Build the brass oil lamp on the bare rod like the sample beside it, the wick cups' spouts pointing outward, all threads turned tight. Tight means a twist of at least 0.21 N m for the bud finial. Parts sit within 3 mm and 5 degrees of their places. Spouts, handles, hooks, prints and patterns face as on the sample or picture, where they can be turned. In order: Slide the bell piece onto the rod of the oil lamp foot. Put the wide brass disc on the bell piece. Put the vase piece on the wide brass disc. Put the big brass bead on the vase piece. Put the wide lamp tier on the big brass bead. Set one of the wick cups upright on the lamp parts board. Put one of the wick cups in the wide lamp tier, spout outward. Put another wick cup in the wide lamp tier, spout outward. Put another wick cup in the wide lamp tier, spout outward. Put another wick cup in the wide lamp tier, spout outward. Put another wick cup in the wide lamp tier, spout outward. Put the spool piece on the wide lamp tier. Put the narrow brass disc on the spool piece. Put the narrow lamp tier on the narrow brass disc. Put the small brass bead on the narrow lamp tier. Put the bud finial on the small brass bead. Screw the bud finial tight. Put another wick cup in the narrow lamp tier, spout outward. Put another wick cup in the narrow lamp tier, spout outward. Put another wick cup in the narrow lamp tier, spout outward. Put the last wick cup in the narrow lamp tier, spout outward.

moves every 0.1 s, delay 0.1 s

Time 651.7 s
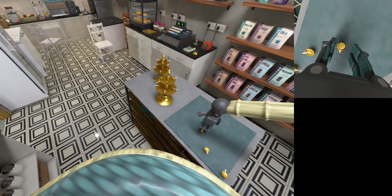C548 R596680337500600499557501582047e666555265

R499508499
hold
hold
R500499500
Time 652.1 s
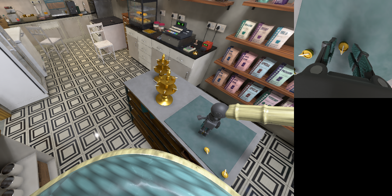C548 R596683336501600499558500582047e666556266

hold
R500502501
R500507501500499500500
R500511501500498500500
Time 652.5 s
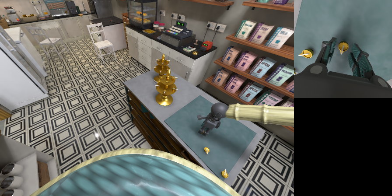C548 R596684336501600499558500582047e665557267

R499512501e501510502
R499511500500499500500e500509503
hold
hold
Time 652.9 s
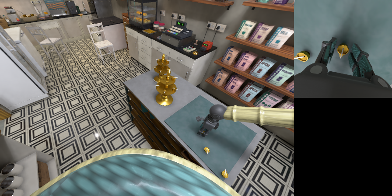C548 R596689336501600499556500583047e665560268

hold
R500500500500500500478
hold
hold
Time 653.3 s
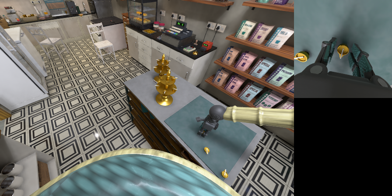C548 R596689336501600499556500583047e665560268

hold
hold
hold
hold
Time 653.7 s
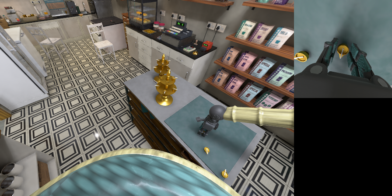C548 R596689336501600499556500583030e665560268

hold
R499497500
R499489500
R498479502
R496467505500502500500
